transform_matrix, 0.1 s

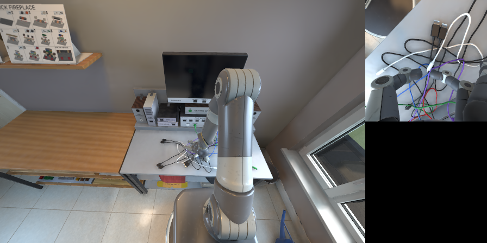R 445 15 69, 13 4 -99, 72 68 12, 16, tips 0 -21 158, 30 124 157, 0 19 160, -30 125 157. Base. Camera 19 153 920, 68 -3 -74, -4 -100 0
matrix: -0.682 0.721 0.125 0.445 0.729 0.683 0.039 0.015 -0.057 0.118 -0.991 0.069; gripper: 0.016; thumb: 0.000 -0.021 0.158; index: 0.030 0.124 0.157; middle: 0.000 0.019 0.160; ring: -0.030 0.125 0.157
base: 0.000 0.000 0.000

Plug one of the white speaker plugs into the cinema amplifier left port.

matrix: -0.487 0.868 0.092 0.453 0.871 0.490 -0.013 0.038 -0.056 0.074 -0.996 0.076; thumb: 0.000 -0.021 0.157; middle: 0.000 0.019 0.161
